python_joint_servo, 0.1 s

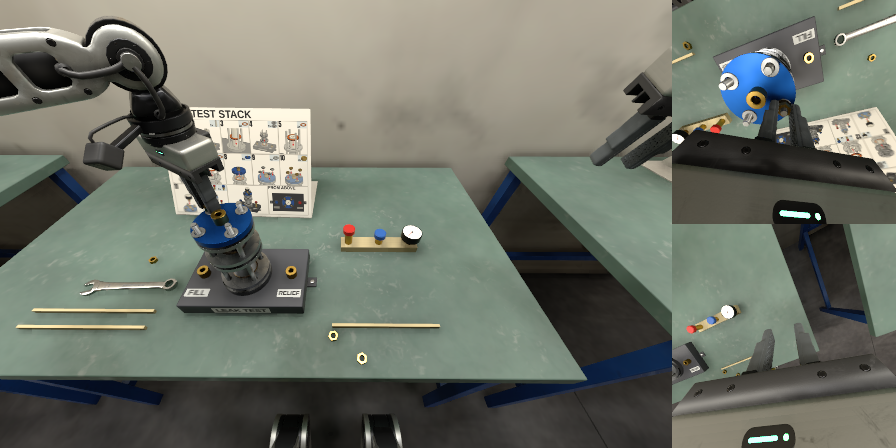R joints 117 78 -87 108 95 -104 -138, 401 -390 1125, 25 -5 -97, -20 -98 0, 29. L joints 109 53 -99 108 -78 92 -157, 420 224 1025, 0 0 -100, 52 85 0, 16. Torso joints 406. Base. Head 0 46. Camera 121 0 1281, 70 0 -72, 0 -100 0
right.servo_j([2.040, 1.353, -1.526, 1.887, 1.650, -1.823, -2.410])
right.gripper.move(0.029)
left.servo_j([1.894, 0.917, -1.729, 1.880, -1.354, 1.608, -2.741])
left.gripper.move(0.016)
torso.move(0.406)
base.move(0.000, 0.000, 0.000)
head.move(-0.001, 0.800)

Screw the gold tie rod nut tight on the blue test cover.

left.servo_j([1.892, 0.917, -1.726, 1.879, -1.355, 1.609, -2.777])
left.gripper.move(0.013)
head.move(0.000, 0.800)
